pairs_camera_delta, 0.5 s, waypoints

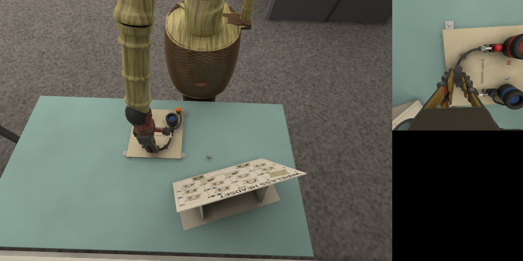R -192 74 902, -2 47 88, 4 -88 47, 19. Base. Camera 887, 2 -47 -88

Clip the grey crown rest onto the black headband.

position x=+0 y=+0 z=+3 grip=-18 | base forward=+0 left=+0 turn_left=+0.0
